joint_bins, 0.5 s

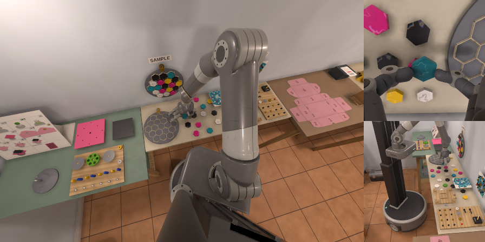R joints -26 43 14 116 -26 27 -75, 424 299 53, -2 3 -100, -53 85 4, 36, tips 0 -31 158, 30 116 164, 0 28 160, -30 116 164. Torso joints 830. Base. Head 19 64. Camera -2 177 878, 41 14 -90, 32 -95 0

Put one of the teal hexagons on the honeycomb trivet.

87 147 129 85 126 155 151 35 128 128 128 128 128 128 128 128 128 128 128 128 127 128 128 128 128 128
